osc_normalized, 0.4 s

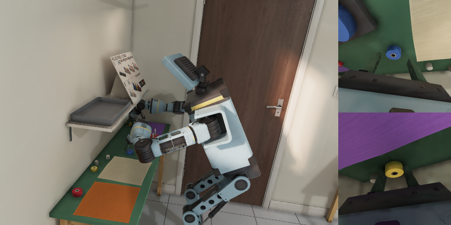R 685 -479 21, 50 -7 -87, 14 99 0, 46. L 529 2 53, 34 -25 -91, 57 82 -1, 72. Base. Camera 162 1384 804, 10 -94 -33, -99 -13 9

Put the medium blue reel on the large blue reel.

[0.000, 0.000, 0.000, 0.000, 0.000, 0.000, 0.25, 0.034, -0.034, -0.105, 0.000, 0.000, 0.000, -0.20, 0.000, 0.000, 0.000]
